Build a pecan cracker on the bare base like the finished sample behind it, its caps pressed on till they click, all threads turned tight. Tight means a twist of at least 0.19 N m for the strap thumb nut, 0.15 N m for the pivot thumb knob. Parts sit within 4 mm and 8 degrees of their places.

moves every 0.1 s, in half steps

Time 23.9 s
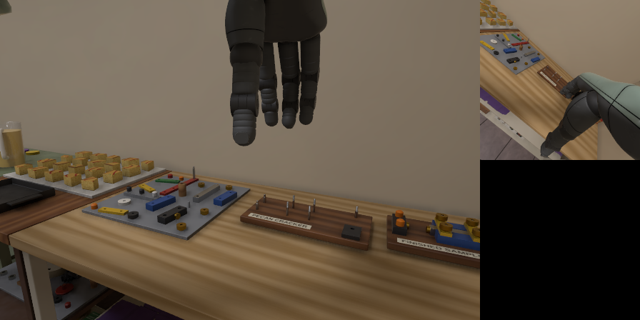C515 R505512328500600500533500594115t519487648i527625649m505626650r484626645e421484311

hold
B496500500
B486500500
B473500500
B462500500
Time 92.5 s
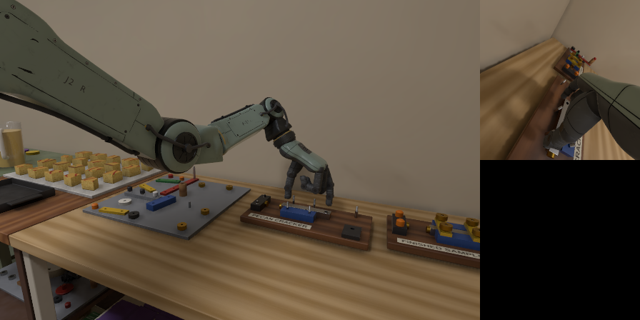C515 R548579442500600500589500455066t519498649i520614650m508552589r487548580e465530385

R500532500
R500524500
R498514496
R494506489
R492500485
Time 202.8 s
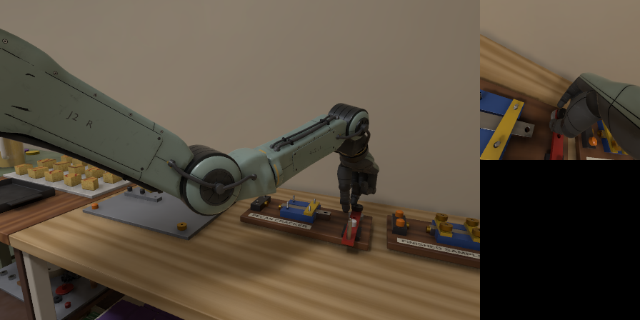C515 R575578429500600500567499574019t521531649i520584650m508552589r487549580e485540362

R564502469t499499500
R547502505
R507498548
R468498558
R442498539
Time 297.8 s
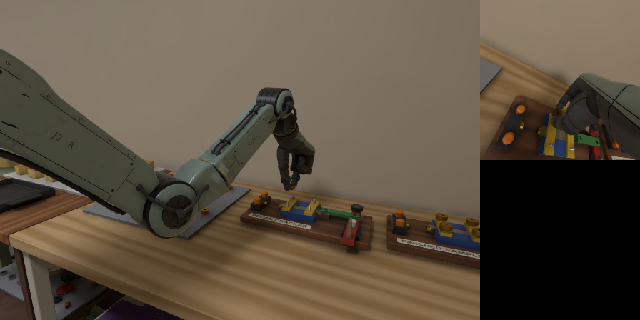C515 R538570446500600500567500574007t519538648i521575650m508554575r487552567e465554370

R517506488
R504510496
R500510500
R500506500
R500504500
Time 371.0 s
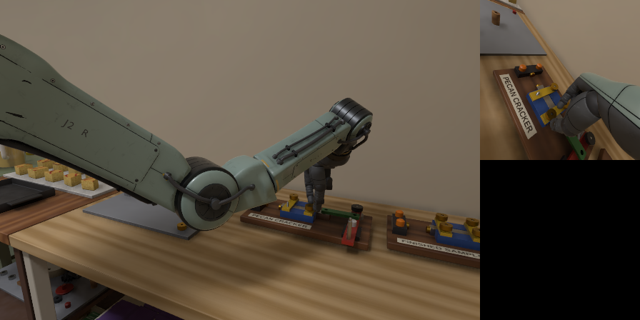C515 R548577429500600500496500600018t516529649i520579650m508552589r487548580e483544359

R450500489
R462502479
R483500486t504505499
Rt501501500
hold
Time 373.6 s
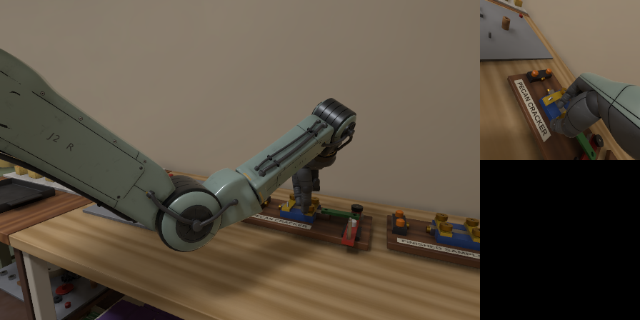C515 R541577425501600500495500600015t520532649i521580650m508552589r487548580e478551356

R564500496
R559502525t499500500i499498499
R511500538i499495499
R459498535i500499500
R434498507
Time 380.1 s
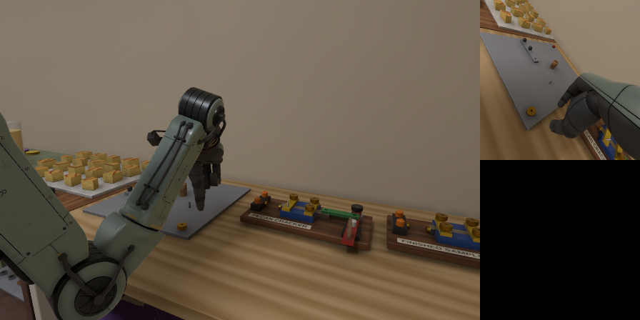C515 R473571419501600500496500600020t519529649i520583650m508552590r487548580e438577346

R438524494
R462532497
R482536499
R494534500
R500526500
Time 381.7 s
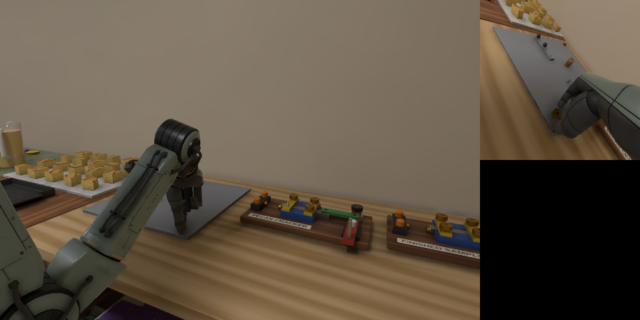C515 R463586418500600500495500600020t519529649i520583650m508552590r487548580e426581336

hold
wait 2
Rt500504500i500497500
Rt500506500i500496500
Ri500496500
Rt500505500i501495500
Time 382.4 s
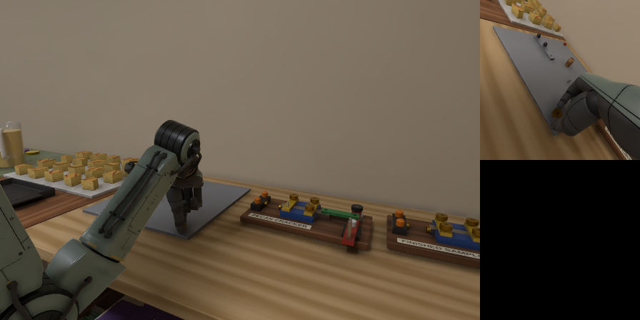C515 R463587418500600500495500600014t519533649i520581650m508552589r487548580e426581336

Rt500504500i501496500
Rt500504500i501495500
Rt500502499i500497499
Rt501508498i501492498m500500497r500500498
Rt501514496i501487496m500499496r500500496
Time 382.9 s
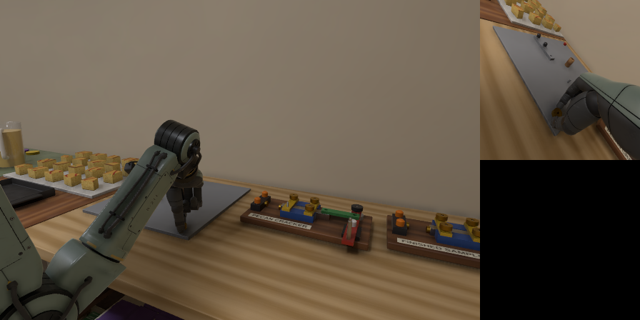C515 R463587418500600500495500600009t520536649i521577650m508552589r487548579e426581336

Rt502515496i502486496m500500496
Rt501515496i502486496m500500496r500500496
Rm500500496r500500497
Rm500500496r500500497
Rm500500496r500501497
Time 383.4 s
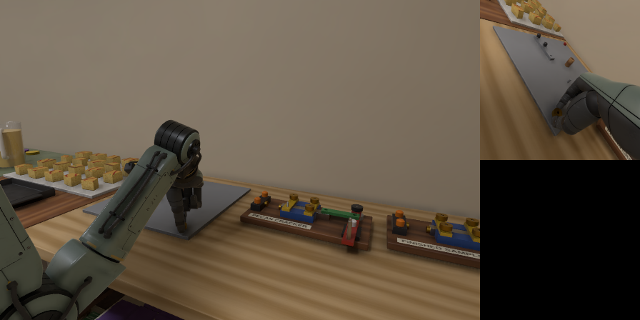C515 R463587418500600500495500600008t519538649i521576650m508552582r487548573e426581336

hold
R500494500t502515496m500500496r500501497
R501484501
R509468503m500501498r500501497
R523454505
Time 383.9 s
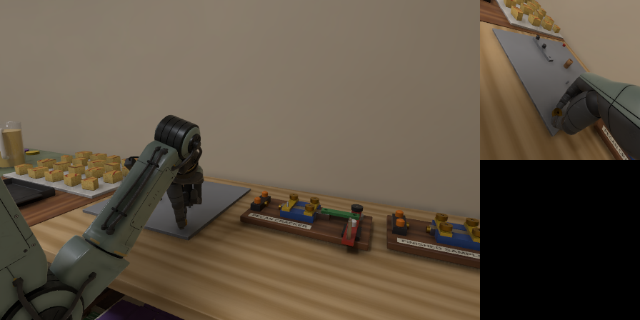C515 R464583419500600500495500600008t519538649i521576650m508553577r487550569e428581338

R543446510
R566444515m500501499r500501499
R584454518
R593468521
R596482521
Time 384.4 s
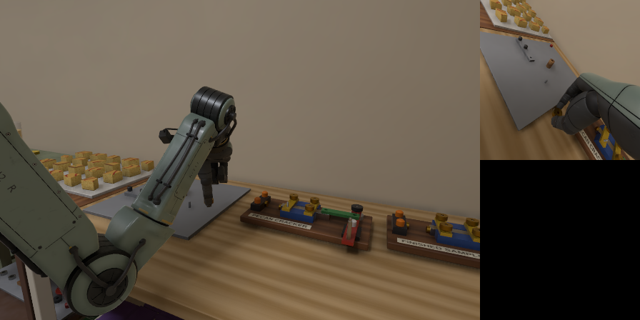C515 R482570423499600500495500600009t519538649i521576650m508554576r487551567e445573351

R598492521
R597498522
R598500523
R600500522
R598500521
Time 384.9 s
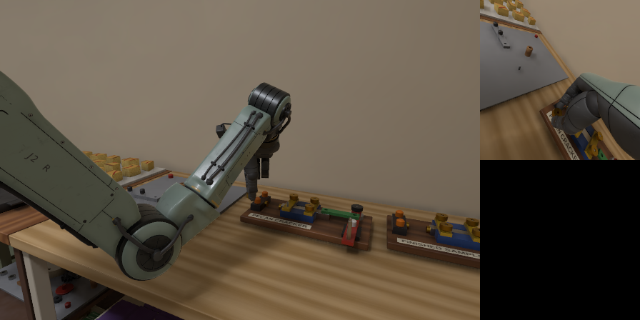C515 R510569428499600499495500600009t519538649i521576650m508554576r487551567e462563357

R596500521
R588500520
R570502516
R547504511
R526506508
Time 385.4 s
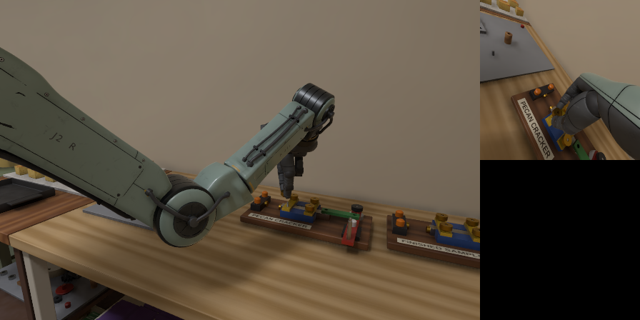C515 R531570433499600500495500600009t519538649i521576650m508554576r487551567e474552361

R509508503
R501510501
R499510501
R499506501
hold
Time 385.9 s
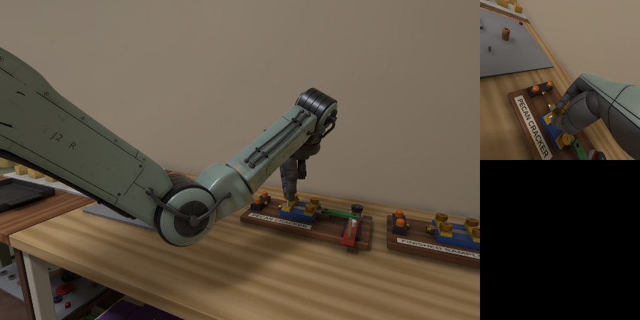C515 R532572433500600500495500600009t519538649i521576650m508554576r487551567e474552361

R499500499
hold
hold
R500504500
R500510500t503515496
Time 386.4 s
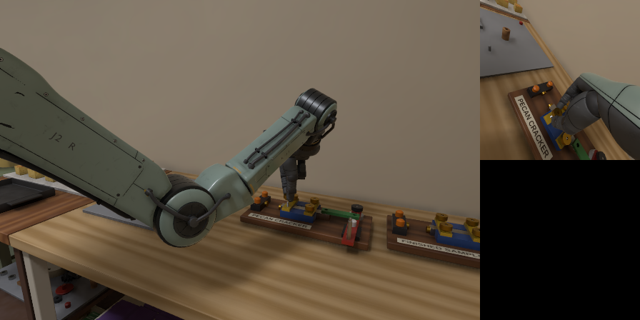C515 R532572433500600500495500600009t519538649i521576650m508554576r487551567e474552361

R500516500
R500516500
R499512499
R499508499
R500504500
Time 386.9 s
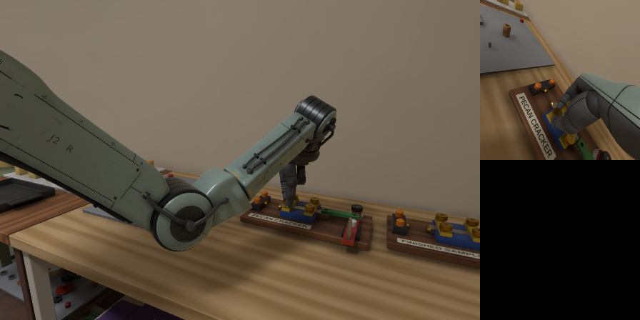C515 R532576433500600500495500600009t520538649i521576650m508554576r487551567e473553360

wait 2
Rt501508498i501493498
Rt500501500i500500501
Rt500499500i500501500
hold
Rt500499499i500500499
Rt500499500i500501500
Rt500498500i499503500
hold
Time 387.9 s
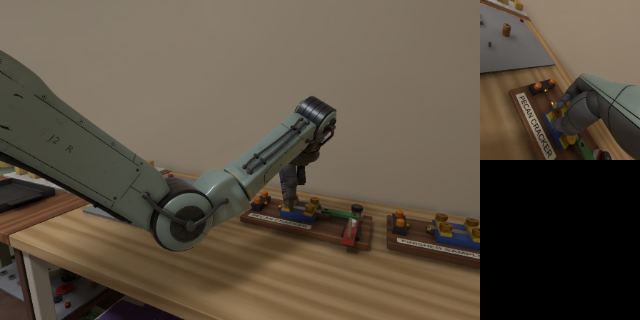C515 R532576433500600500495500600013t520534649i520579650m508554576r487551567e473553360

Rt500497500i500501500m500499503r500499502
Rt500498500m500499507r500499506
Rm500500507r500498509
Rm500500505r500498508
Rr500499506
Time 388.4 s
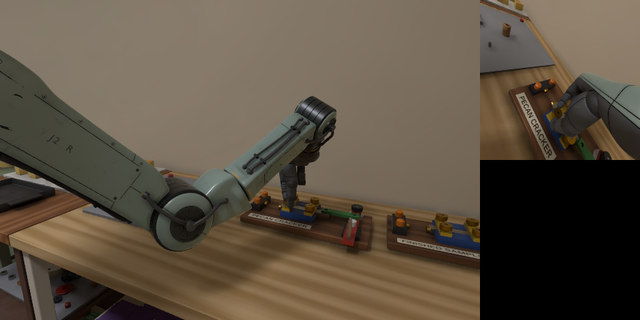C515 R532576433500600500495500600016t520532649i520580650m508553582r487549575e473553360

R484502499m499500503
R460504499r500500502
R471504490m500500503
R518500475m500500503
R555500485
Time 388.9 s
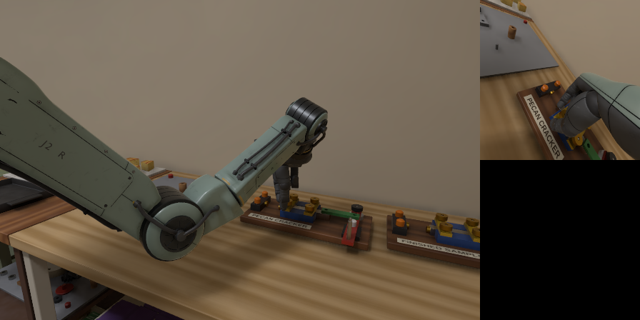C515 R529576430500600500495500600016t520532649i520581650m508553587r487548580e471556358

R566500515m500500502
R539500534m500500502
R483500539i500497500
R443500520i500499500
R433498487
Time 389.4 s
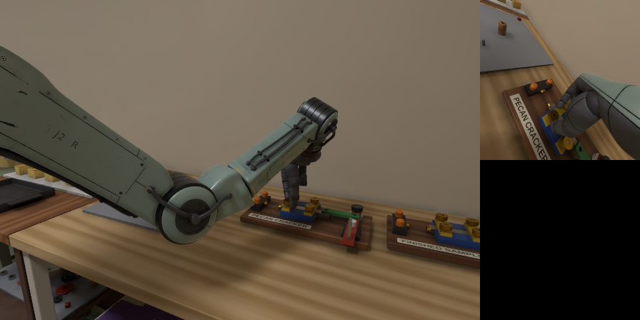C515 R534577436500600500495500600018t516529649i521579650m508553590r487548580e473552361

R461500466t505506500
R517500461
R556500481t500501500
R566502515
R538502533
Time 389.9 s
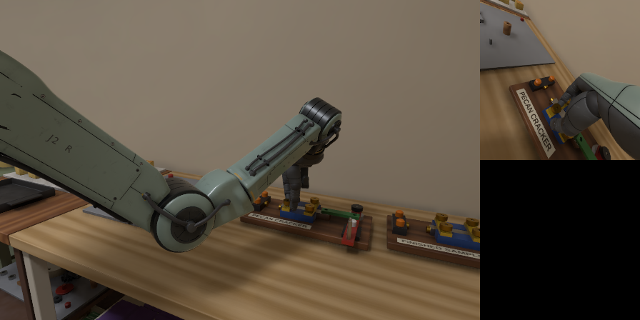C515 R536577432500600500495500600016t520532649i521582650m508553590r487548580e475552359

R483498539
R443498520
R432498488
R459500467t506505499
R517502461
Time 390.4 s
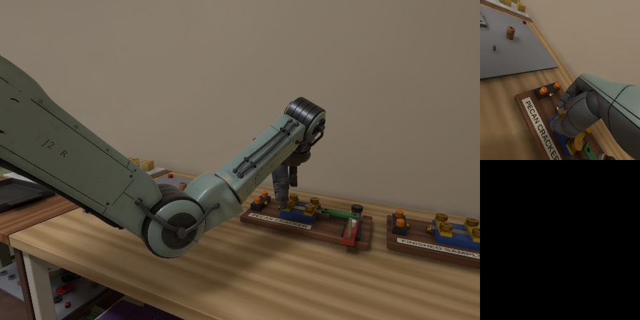C515 R527576432501600500495500600016t519531649i521580650m508553590r487548580e470557359

R556502481t501501500
R566500515
R538502533t499500500
R482500537
R443498520
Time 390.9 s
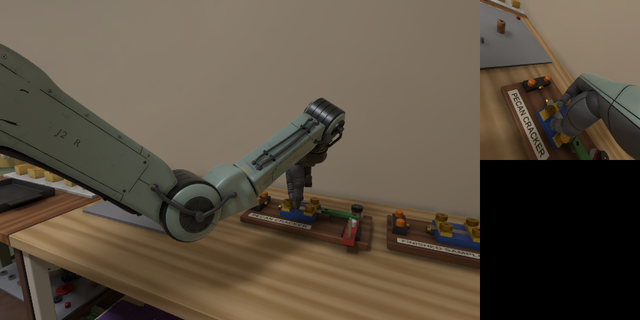C515 R536577436499600500495500600015t519532649i521579650m508553590r487548580e475551362

R433498487
R461500466t506505500
R517502461
R556502481t501501500
R566500515
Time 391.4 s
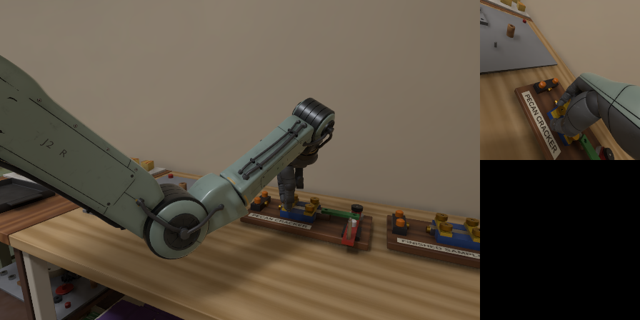C515 R532576430500600500495500600018t520532649i521585651m508553590r487548580e473555358

R538502533
R482500537
R443498520
R432498488
R459500467
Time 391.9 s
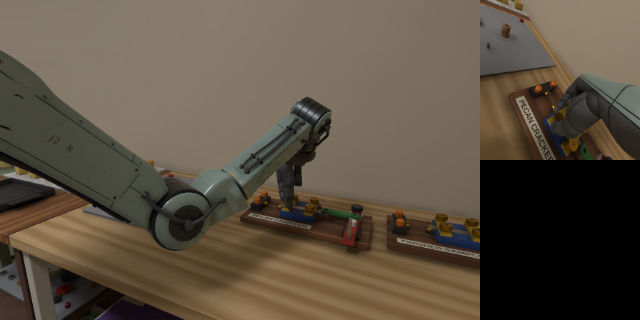C515 R529576434500600500495500600018t518529649i521580650m508553590r487548580e471555360

R517500461
R556500481
R566502515
R538502533
R482498537
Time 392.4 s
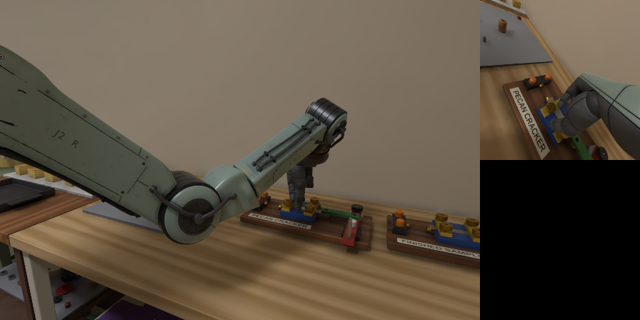C515 R538577434499600500495500600016t520532649i521581650m508553590r487548580e477550361

R441498519
R432500488
R461502469
R518500463
R556500481
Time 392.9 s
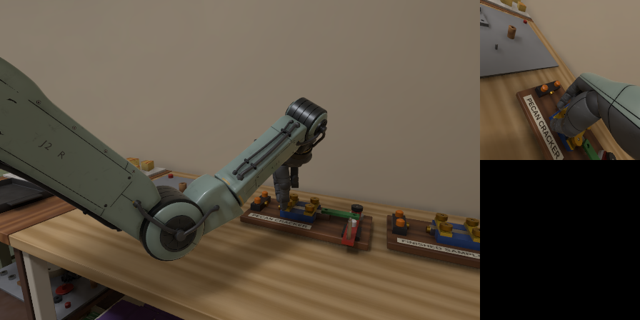C515 R529576431501600500495500600016t520532649i521580650m508553590r487548580e471556358

R564502513
R536502531
R482498537
R443498520
R432500488
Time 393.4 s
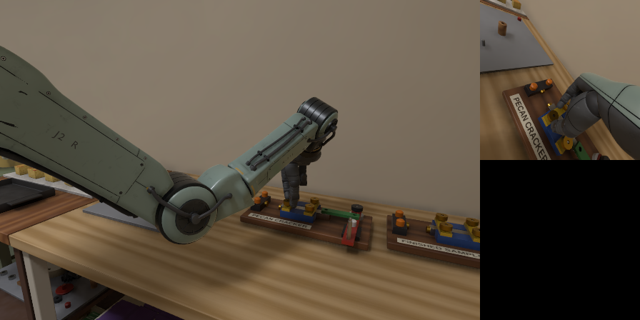C515 R533576436500600500496500600020t515527649i521580650m508553590r487548580e473552361

R459500467
R517500461
R556502481
R566502515
R538502533
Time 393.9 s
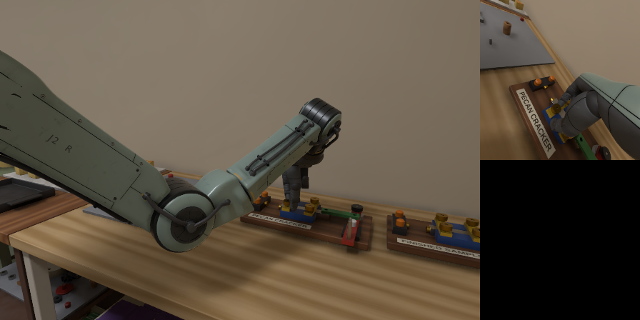C515 R536577432500600500495500600017t520532649i521582650m508553590r487548580e475552359

R482498537
R448498520
R449498488
R462500476
Rt503504499
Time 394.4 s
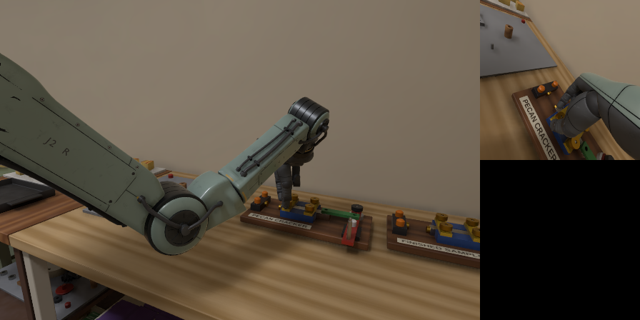C515 R529576433500600500495500600016t519531649i521580650m508553590r487548580e470556359

R497502497t501501500
R500502500
Rt499500500
R508500491
R526500475
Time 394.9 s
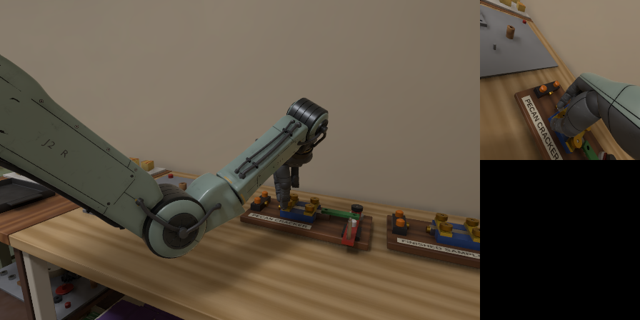C515 R529577432500600500495500600015t519533649i521580650m508553590r487548580e471556359

R543500483
R557500512
R535500533
R480498539
R443498520
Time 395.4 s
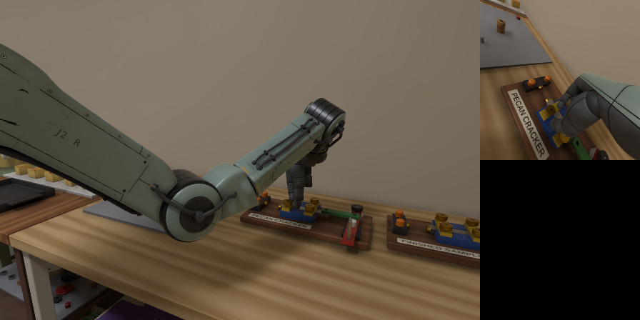C515 R536577435499600500495500600015t519532649i521579650m508553590r487548580e475551362

R433498487
R461500466t506505500
R516502463
R556502481
R566502515
